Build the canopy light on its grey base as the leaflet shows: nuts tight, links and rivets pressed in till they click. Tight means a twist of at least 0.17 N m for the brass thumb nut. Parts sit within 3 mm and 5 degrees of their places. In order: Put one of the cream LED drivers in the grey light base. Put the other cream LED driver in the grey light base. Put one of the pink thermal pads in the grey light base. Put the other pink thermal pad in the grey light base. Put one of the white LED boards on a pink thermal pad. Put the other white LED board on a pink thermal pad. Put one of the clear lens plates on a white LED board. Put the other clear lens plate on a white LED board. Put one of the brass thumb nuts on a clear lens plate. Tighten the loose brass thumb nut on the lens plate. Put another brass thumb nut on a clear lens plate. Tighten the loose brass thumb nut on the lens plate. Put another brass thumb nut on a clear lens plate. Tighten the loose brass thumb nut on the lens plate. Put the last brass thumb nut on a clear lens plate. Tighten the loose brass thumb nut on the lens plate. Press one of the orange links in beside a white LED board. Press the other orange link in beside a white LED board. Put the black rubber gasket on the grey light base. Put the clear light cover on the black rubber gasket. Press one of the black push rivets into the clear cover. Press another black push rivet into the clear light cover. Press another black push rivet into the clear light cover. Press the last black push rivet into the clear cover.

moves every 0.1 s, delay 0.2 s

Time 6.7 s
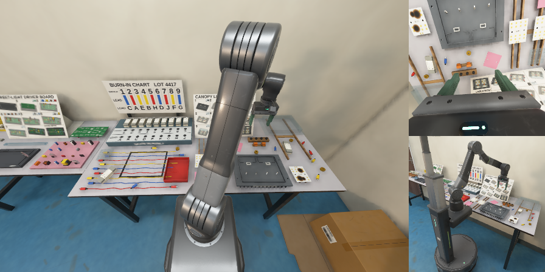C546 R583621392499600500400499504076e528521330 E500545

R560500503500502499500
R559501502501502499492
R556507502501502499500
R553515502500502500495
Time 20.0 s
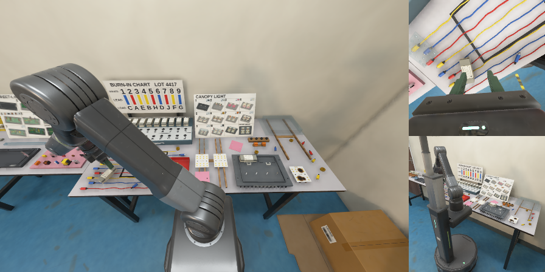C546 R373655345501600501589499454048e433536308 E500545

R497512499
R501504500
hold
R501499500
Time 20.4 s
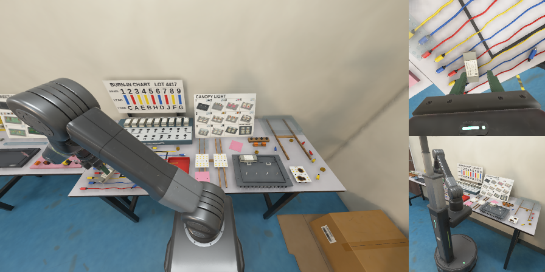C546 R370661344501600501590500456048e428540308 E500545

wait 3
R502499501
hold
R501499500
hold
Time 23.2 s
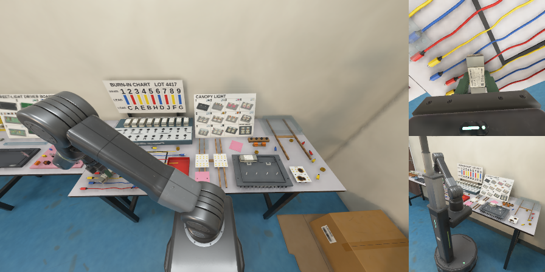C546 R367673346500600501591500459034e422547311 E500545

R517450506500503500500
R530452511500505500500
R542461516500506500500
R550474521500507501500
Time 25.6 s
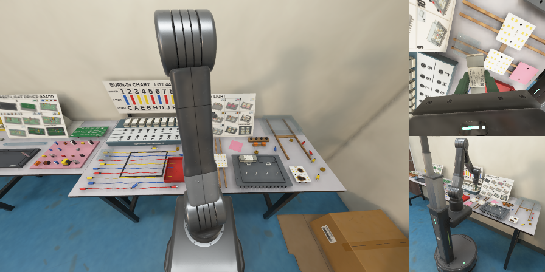C546 R499644386494600506545508411034e497514324 E500545

R562500494501509500500
R561500492500509500500
R562500489500509499500
R561499487501508499500
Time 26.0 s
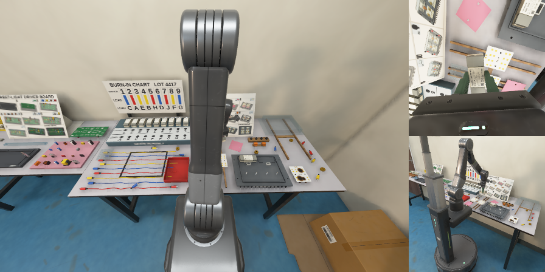C546 R527644384493599508532510406034e508515325 E500545

R560499485501508500500
R560500484501509500500
R560501483501509500500
R558502483500508499500
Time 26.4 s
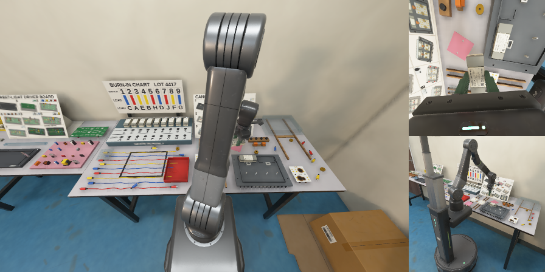C546 R554644378494599510519511402034e520516324 E500545

R554504484500507499500
R550509486501507499500
R545514487501506500500
R536521490500505500500
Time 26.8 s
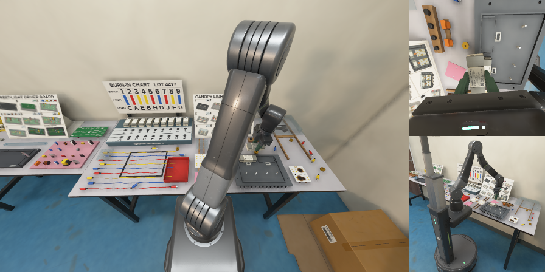C546 R579646371495599512507512401034e533520325 E500545

R526526493500504499500
R514526496
R505522498
R501513499500501500500
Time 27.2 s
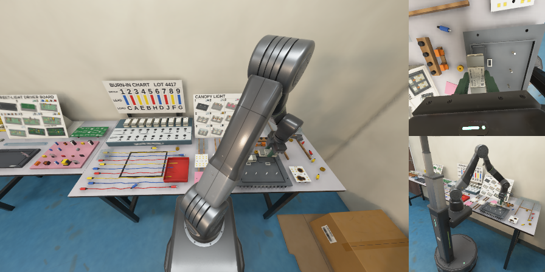C546 R593656367496599513500513401034e544527330 E500545

hold
R499499499
hold
hold
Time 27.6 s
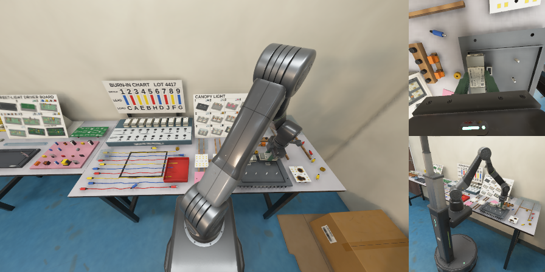C546 R594661367496599513499513401034e546529332 E500545

hold
R498499499
hold
R498499499
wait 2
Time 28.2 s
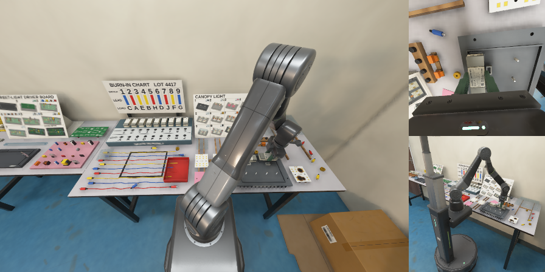C546 R593661367496599513499513401034e546529332 E500545

hold
R499503500
R498508500
R498507500
R499504500
hold
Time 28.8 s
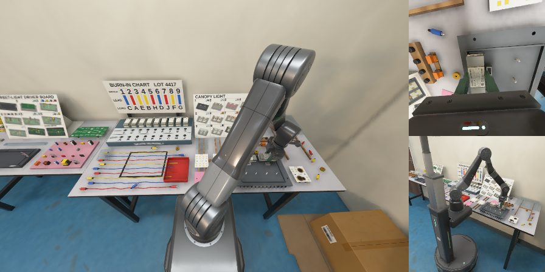C546 R593663367496599513499513401034e547530333 E500545

hold
R500499498
R501499497
R500500498497500499500
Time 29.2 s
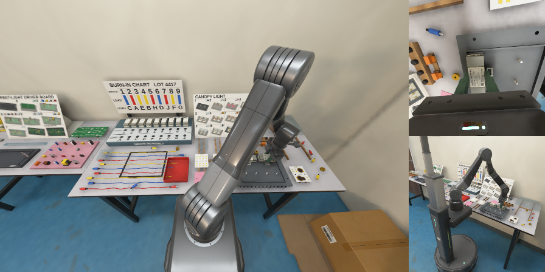C546 R593664367496599513499513401034e548530333 E500545

R499501499493500497500
R499502500492500497500
R499502500493500497500
R499501500496500498500
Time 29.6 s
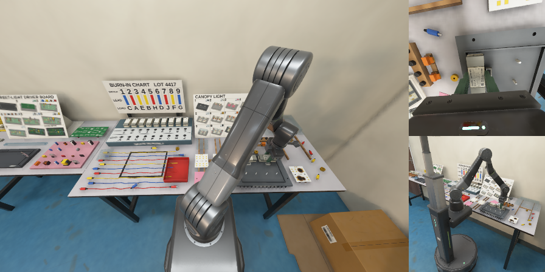C546 R593664366498600506500506400034e547531336 E500545

R499501500
R499501500
hold
hold
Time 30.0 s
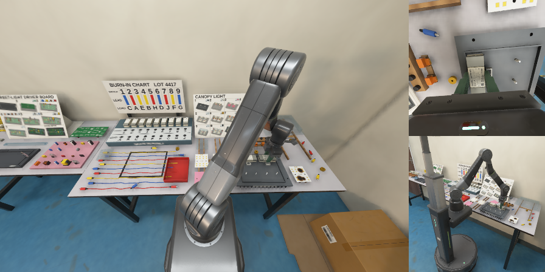C546 R593665367500600501500501400034e546532337 E500545

R499500499500500500511
hold
hold
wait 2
R499499500
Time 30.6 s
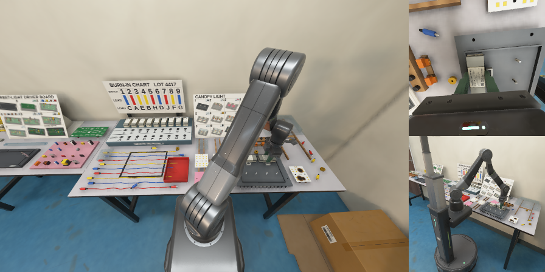C546 R593666367500600501500501400045e546532338 E500545

hold
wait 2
R499487499
R497476501500503500505
R490474507500513500500
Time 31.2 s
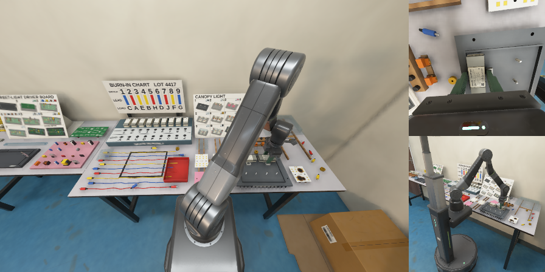C546 R593665367500600501500501400045e545531336 E500545

R483479514500523500512
R479486519500530500500
R477491521500534500507
R474494523500537500500
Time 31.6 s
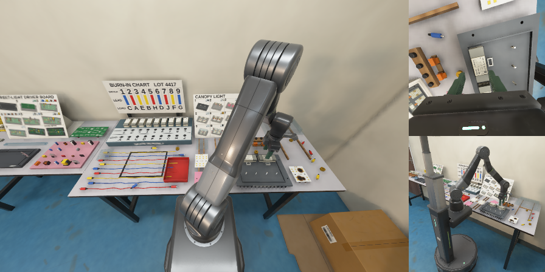C546 R588655372501600501475501403057e538527335 E500545

R473496523500538501504
R477497519500533501500
R482498515500526500504
R485499513500523500500
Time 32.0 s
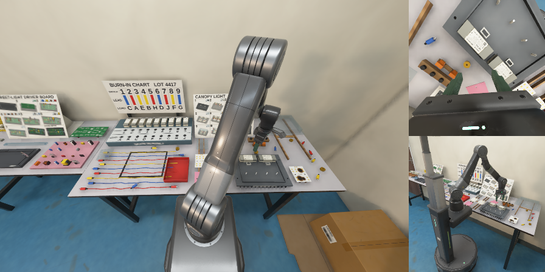C546 R577653382500600500427500431068e532526338 E500545

R484500514501523500509
R478501519501531500500
R471502525500541501508
R469505528500545501500
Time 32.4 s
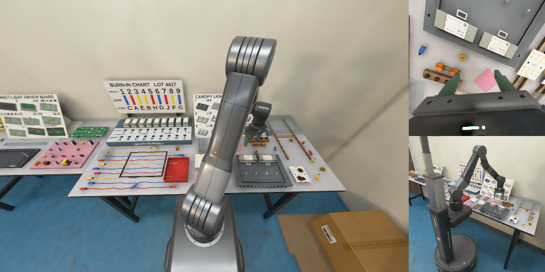C546 R570653389501600500407501464081e527527342 E500545

R470509527501544500503
R477514519501533500500
R487516511500519501500
R495511505500509501500
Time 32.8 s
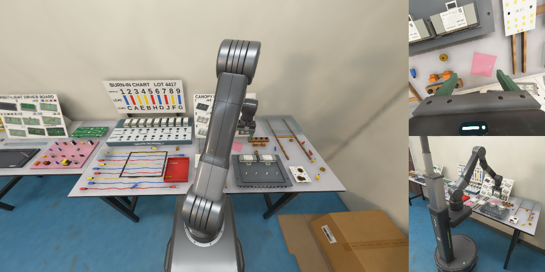C546 R557656401501600500404501528092e522530349 E500545

hold
R499499498501500500500
hold
hold
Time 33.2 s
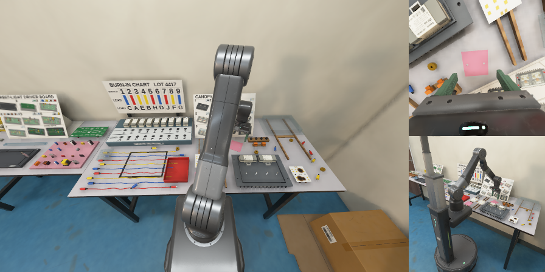C546 R555661403500600500408500540092e522532351 E500545

R500510499
R500520497
R500527496500501500500
R500530496
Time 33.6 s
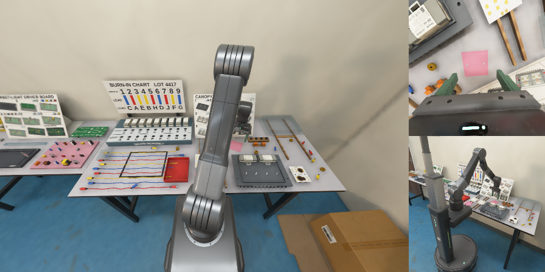C546 R555664403500600500408500540092e523534354 E500545

R500525497
R499517498
R499508498
hold
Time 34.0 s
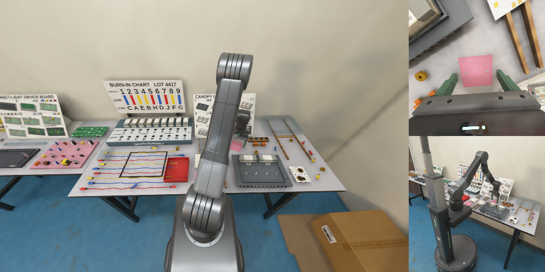C546 R555676401500600500409500540092e525540359 E500545

hold
R500500499500500500482
hold
hold
hold
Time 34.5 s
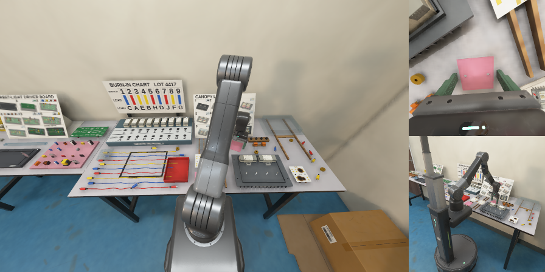C546 R555677401500600500408500540092e525541360 E500545

hold
hold
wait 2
R499488499
R500475497
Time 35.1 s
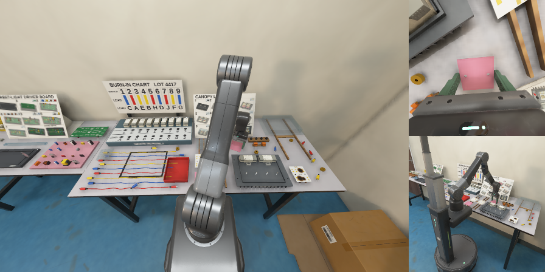C546 R555676401500600500409500540079e525541360 E500545

R501461488500498500500
R503454477500495500500
R506459463500492500500
R508471452500491500500
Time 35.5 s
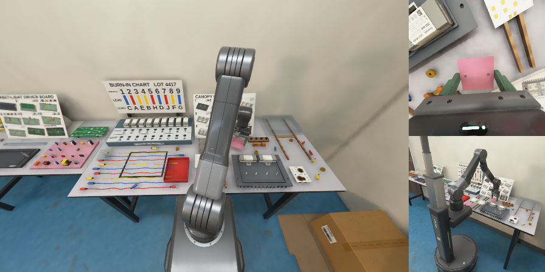C546 R556661396500600500407500537079e523530348 E500545

R508483452500491500500
R507491457499491500500
R504497469499493499500
R503499480499496499500
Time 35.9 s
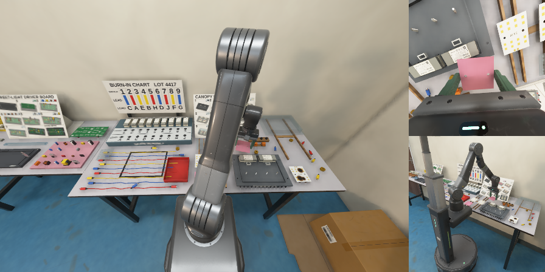C546 R560653376499600501403499523079e523521333 E500545

R503500478499496500500
R504501471500494500500
R506502460500492500500
R508505453500491500500
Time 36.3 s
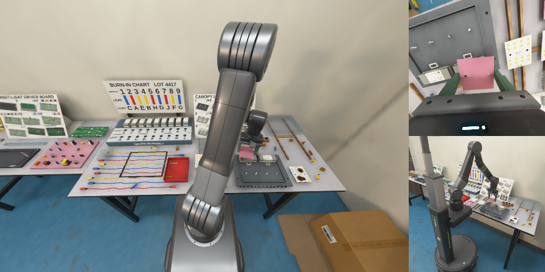C546 R562653365500600500401500516079e524518328 E500545

R507510455500491500500
R506514462499492499500
R504518476499495499500
R501519489
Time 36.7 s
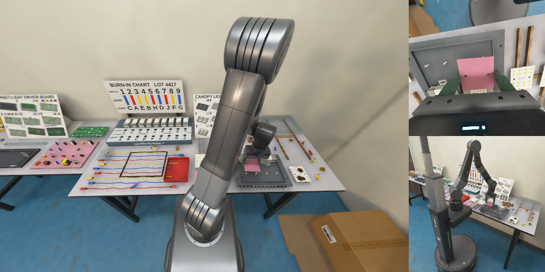C546 R565657347500600500400500502080e528517323 E500545

R499512497
R499504499
hold
hold
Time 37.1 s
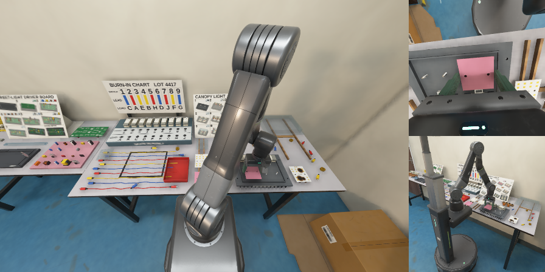C546 R565663344500600500400500500080e531520326 E500545

R499504500
R499510500
R500512500
R500511500
R499506499
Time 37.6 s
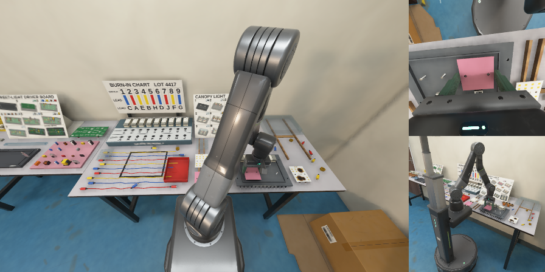C546 R565666344500600499400500501079e534522329 E500545

R499501499
hold
hold
R499500500500500500510
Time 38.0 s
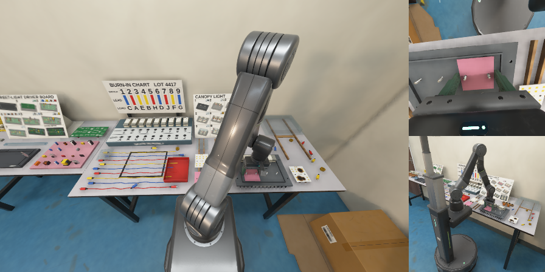C546 R565668344500600500400500501079e535523331 E500545

R499500500500500500506
hold
hold
hold
hold
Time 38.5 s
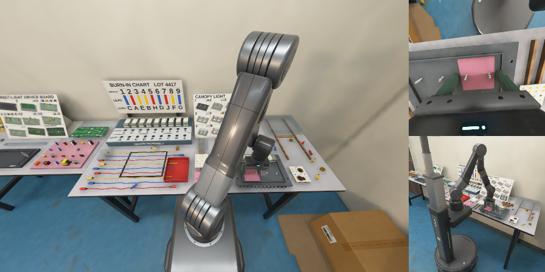C546 R565668344500600500400500501085e535523331 E500545

hold
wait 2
R500489499
R497478499
R485470498
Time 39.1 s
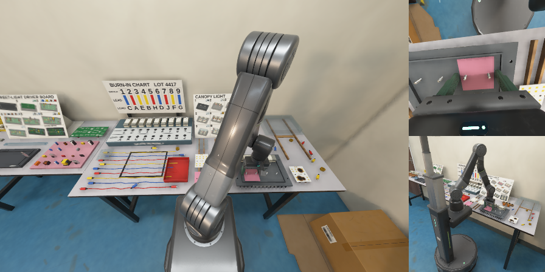C546 R565665344500600500400500501085e534522329 E500545

R472468498
R458475497500499500500
R448485496500499500503
R444492496
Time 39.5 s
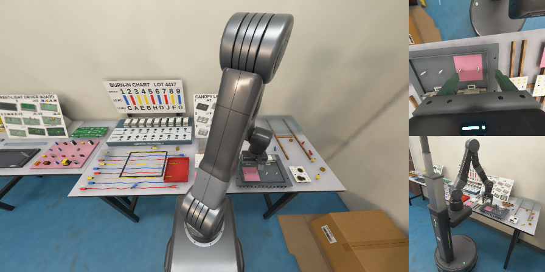C546 R554654343500600500400500500085e520514317 E500545

R444497495501499501504
R444499495
R444501496500499501500
R445503496
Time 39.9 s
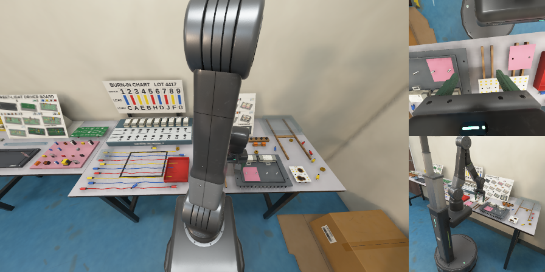C546 R529652341501600500400501499089e506510309 E500545

R447505496500499501500
R451508497500499501503
R456513497
R470516498
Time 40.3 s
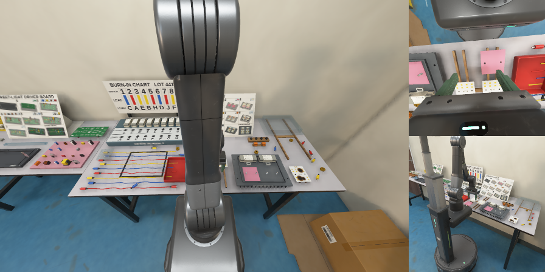C546 R507654340501600500400501497093e497509307 E500545

R484516498
R494511500
hold
hold
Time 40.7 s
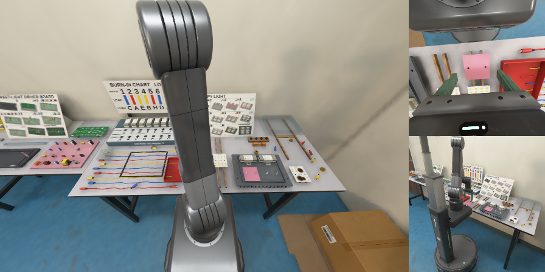C546 R498660339501600500400501497092e489512316 E500545

hold
hold
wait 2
R501501500
hold
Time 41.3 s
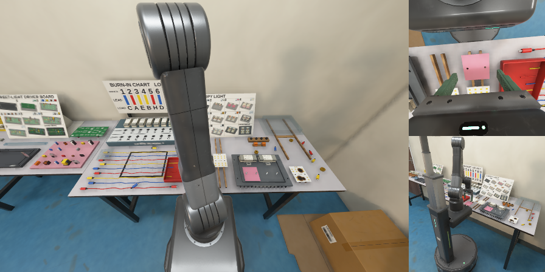C546 R498660339500600500400500497092e489512316 E500545

hold
hold
R500507500
R501516500
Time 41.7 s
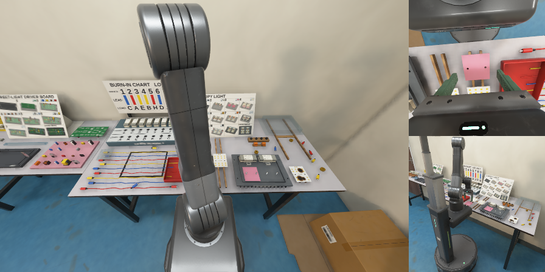C546 R498661339500600500400500497092e489513317 E500545

R501522501
R501524501
R501520500
R501513499
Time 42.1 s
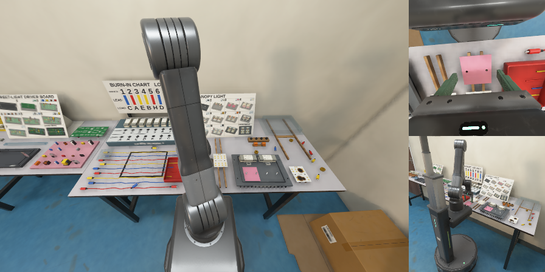C546 R498670339500600500400500497092e483520333 E500545

R500506499
R500502499
hold
R501500500500501500482
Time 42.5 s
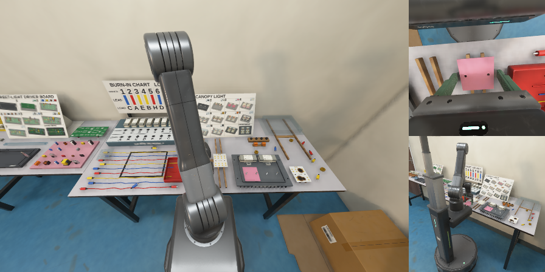C546 R498674339500600500400500497092e481524340 E500545

R500499500
hold
hold
hold
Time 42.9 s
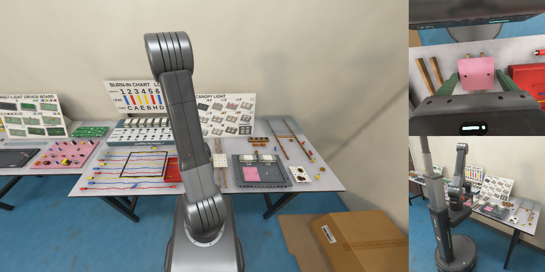C546 R498673339500600500400500498080e481524339 E500545

hold
R501500499500500500494
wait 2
R500500500
hold
R500498500
R501488500
R504477500
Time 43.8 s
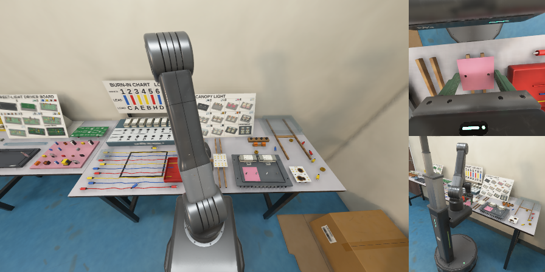C546 R498673339500600500400500498079e481524339 E500545

R516466500
R530461500
R544468501
R554479503
